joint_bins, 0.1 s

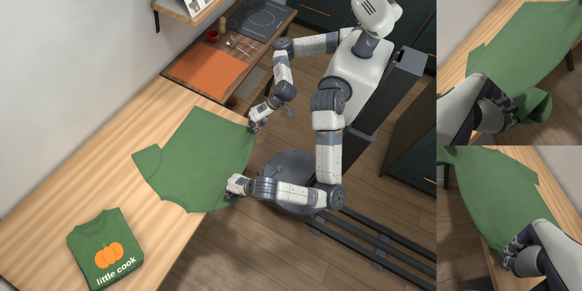R joints 67 -16 -91 103 -142 85 -109, 285 265 858, -7 2 -100, 69 72 -3, 0, tips 14 43 124, 20 49 125, 4 51 126, -12 47 122, -28 49 109. L joints -38 34 78 112 82 -98 -41, 202 584 879, -4 -1 -100, -98 21 4, 0, tips 13 -39 125, 22 -49 125, 4 -50 125, -12 -47 122, -28 -49 109. Torso joints 632. Base. Camera 71 1080 1917, 24 -51 -83, -85 -52 7

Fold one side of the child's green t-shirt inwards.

128 129 133 124 136 126 122 0 128 128 128 128 128 128 128 128 128 128 128 128 128 128 128 121 139 126 127 132 130 138 0 128 128 128 128 128 128 128 128 128 128 128 128 128 128 128 128 128 128 128
